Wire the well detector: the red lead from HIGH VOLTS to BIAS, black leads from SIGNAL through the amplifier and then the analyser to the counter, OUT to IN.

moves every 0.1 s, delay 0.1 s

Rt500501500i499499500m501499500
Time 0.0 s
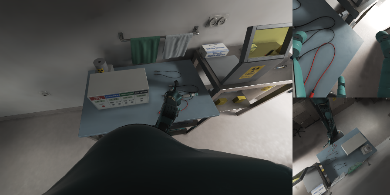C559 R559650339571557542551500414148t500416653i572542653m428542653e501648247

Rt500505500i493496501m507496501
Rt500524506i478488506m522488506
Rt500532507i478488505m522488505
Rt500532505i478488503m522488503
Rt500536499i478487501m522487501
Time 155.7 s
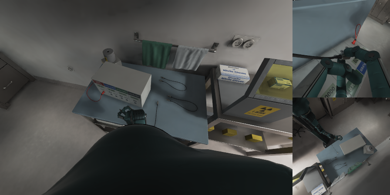C559 R455678324435552555461415535022t500529604i513508650m489507649e502648236

R488487494
R498487494501498500500
R501492496
hold
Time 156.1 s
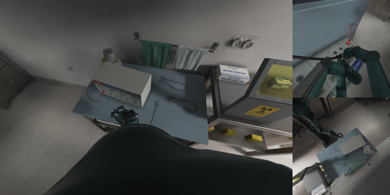C559 R451673322436552556461415535022t500529605i513508650m489507649e502648236

hold
hold
R500499500498507499500
R500499499496514498500
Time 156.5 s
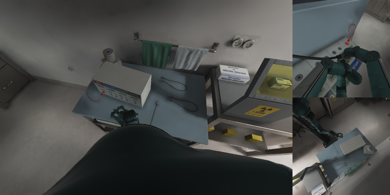C559 R451673322438553558462415537022t500529604i513508650m489507649e502648236

R497500501495517499500
R494502506495517499500
R491504510494516499500
R488505513494516500500
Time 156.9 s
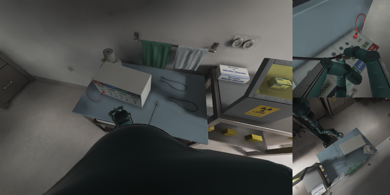C559 R449674324455559567472420552022t500529605i513508650m489507649e501648241

R486507514494517500500
R484507515495517500500
R481507516495516500500
R480507516494516500500
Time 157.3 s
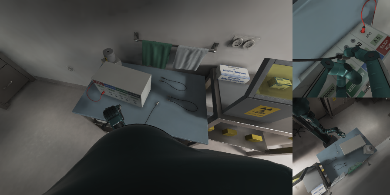C559 R442677331473565571487424564022t500529604i513508650m489507649e493647252

R479507517494516499500
R478506518494516499500
R477505519495516499500
R477505519495516499500
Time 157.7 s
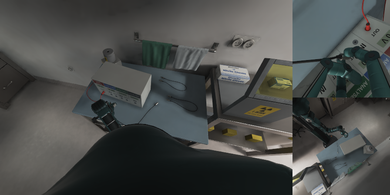C559 R432680340495572569505431572022t500529604i513508650m489507649e481643264

R479504520494516498500
R481503522494516498500
R485501523494516499500
R489500523494515499500
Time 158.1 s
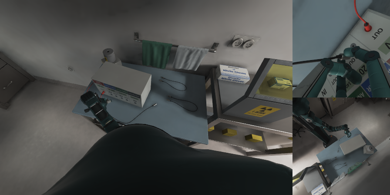C559 R425682348511577563519436575022t500529605i513508650m489507649e467634277

R494500522495513498500
R498500518496510499500
R500499510498506500500
R500499502499502500500
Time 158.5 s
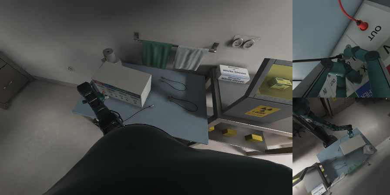C559 R424682355522580555530441575022t500529604i513508650m489507649e461625287

R500500499
hold
R500501500
R501507501
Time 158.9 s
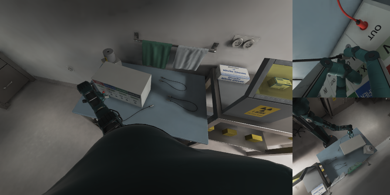C559 R424682355522581555530441575022t500529605i513508650m489507649e460624287

R502513502
R503515504
R503513505500499501500
R503511506
